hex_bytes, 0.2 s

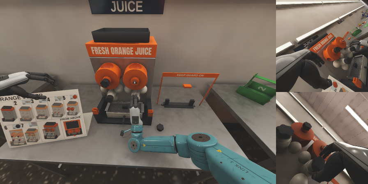R -17 392 393, 5 -1 100, -5 -100 0, 57, tips 15 10 124, 24 82 125, 6 83 125. L -391 249 316, 37 82 44, -53 57 -62, 54, tips 15 -13 125, 23 -81 125, 6 -81 126. Base. Head 3 39. Camera 593, 0 63 77, 100 0 0

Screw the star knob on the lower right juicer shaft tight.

7FE82D80780F80180E65880080080080080080080080080080080080080080080070A800800800800800800800800800800800800800800
